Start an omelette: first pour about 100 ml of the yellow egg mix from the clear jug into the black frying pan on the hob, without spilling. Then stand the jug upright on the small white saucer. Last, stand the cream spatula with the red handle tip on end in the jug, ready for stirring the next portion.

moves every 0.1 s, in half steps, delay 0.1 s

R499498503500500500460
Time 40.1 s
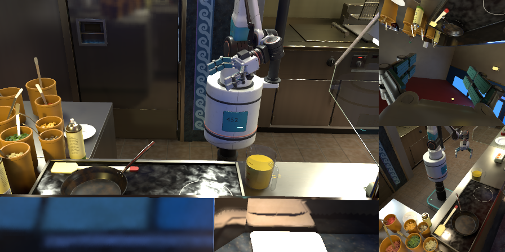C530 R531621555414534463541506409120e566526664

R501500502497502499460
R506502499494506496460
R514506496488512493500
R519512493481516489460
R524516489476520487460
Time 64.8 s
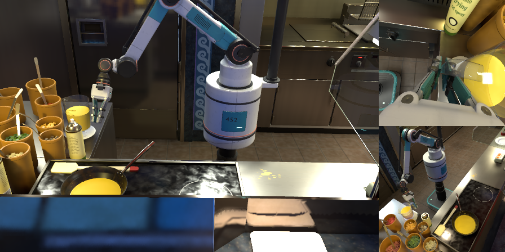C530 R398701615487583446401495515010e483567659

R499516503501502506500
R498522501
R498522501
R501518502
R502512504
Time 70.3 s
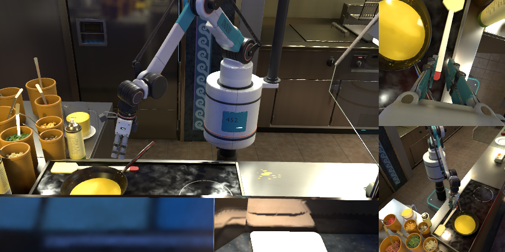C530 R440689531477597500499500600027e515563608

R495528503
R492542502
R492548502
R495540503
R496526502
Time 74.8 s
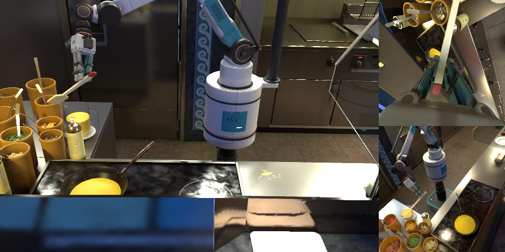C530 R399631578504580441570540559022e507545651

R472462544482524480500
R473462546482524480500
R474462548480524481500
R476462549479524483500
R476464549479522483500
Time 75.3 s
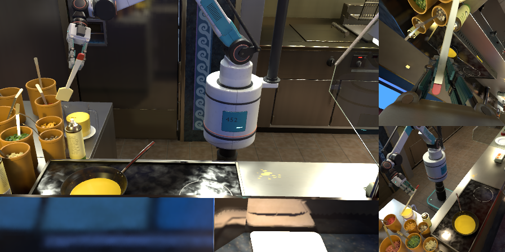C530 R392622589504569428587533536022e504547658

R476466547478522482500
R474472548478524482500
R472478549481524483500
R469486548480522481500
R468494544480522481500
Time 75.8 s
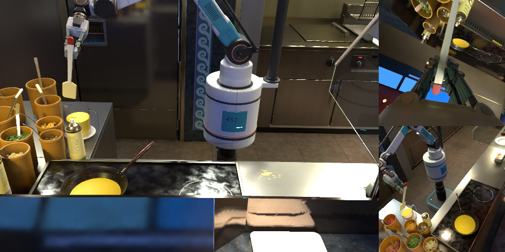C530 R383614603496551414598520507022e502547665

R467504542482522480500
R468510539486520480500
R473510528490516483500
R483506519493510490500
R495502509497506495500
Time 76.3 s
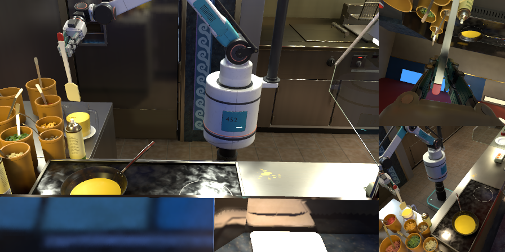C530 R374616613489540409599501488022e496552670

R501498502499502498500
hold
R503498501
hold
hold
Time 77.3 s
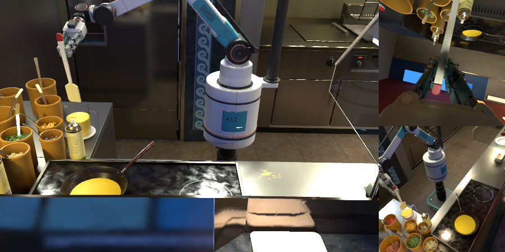C530 R373617613488539409599500487022e495553670

R503512501
R502528499
R501546497502498499500
R503560496
R502566495503498501500
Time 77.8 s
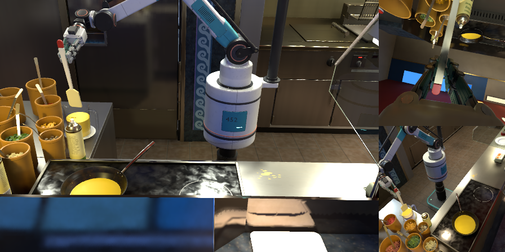C530 R373625612489540409599499487022e493555670

R503564492504498500500
R503554492
R501546493504500500500
R500542491504500500500
R501540488506500499500
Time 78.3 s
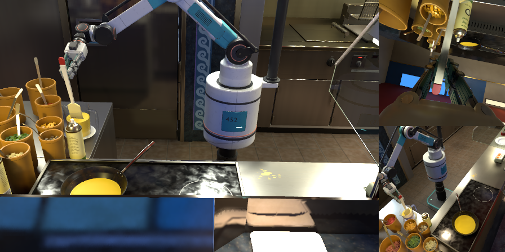C530 R373642610490542410599500488022e487561669

R501540488506500499500
R501540488506500499500
R501536488504500500500
R501532488504500500500
R500526491504500500500
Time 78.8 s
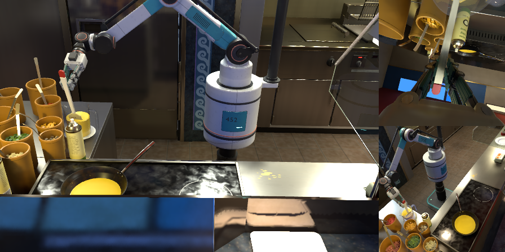C530 R373654606490547412599500488022e483566666

R500518491
R501514493504500498500
R502512495
R503506496
R502500499501500502500
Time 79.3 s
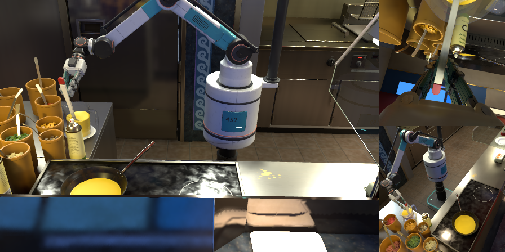C530 R372659603490549414599499488022e481569665

hold
hold
hold
hold
hold
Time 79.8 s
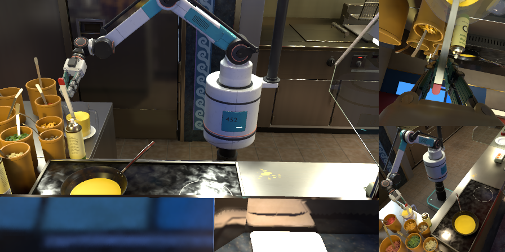C530 R372660603490550414599500488022e481569664

hold
R503496501500500500532
hold
hold
hold
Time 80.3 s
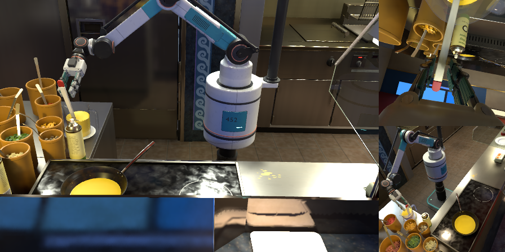C530 R372660603490550414599500488049e481569664

hold
hold
hold
hold
hold
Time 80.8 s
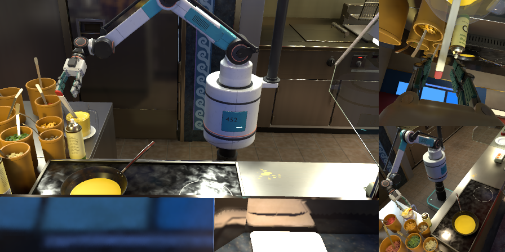C530 R372660603490550414599500488054e481569664

hold
hold
hold
hold
hold
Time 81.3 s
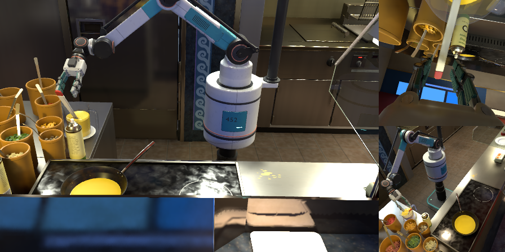C530 R372660603490550414599500488054e481569664

hold
hold
R504488518
R506476537
R508464560
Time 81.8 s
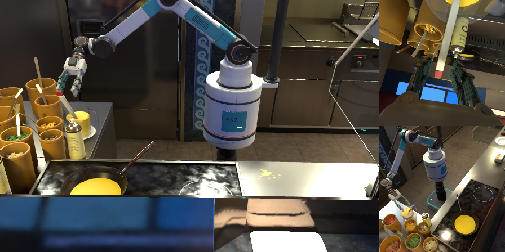C530 R373658605490550414599500488054e481568665

R509456575
R511452581
R510452577
R507462563
R506474541
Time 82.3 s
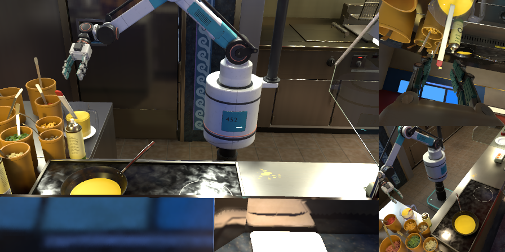C530 R375647625490550414599500488054e486562673

R505486520
hold
hold
hold
hold
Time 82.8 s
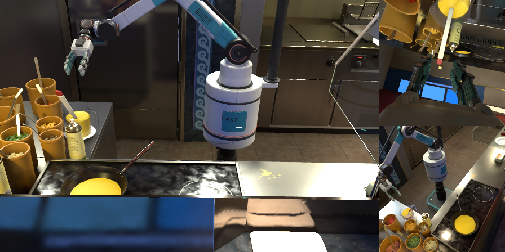C530 R375645629490550414599500488054e488560676

hold
hold
hold
hold
hold
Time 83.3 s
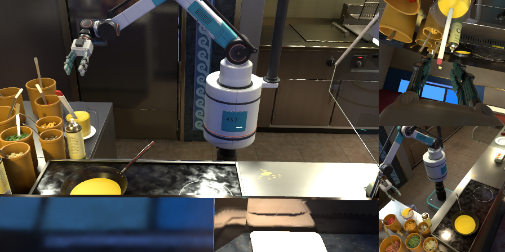C530 R375645629490550414599500488054e488560676

hold
hold
hold
hold
hold
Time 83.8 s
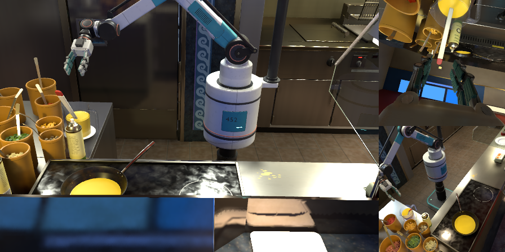C530 R375645629490550414599500488054e488560676

hold
hold
hold
hold
hold
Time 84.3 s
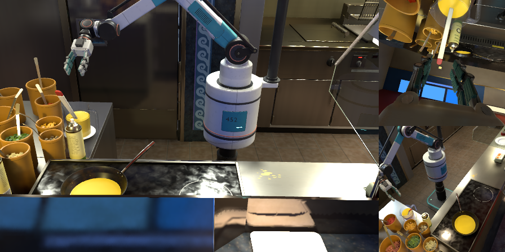C530 R375645629490550414599500488054e488560676

done
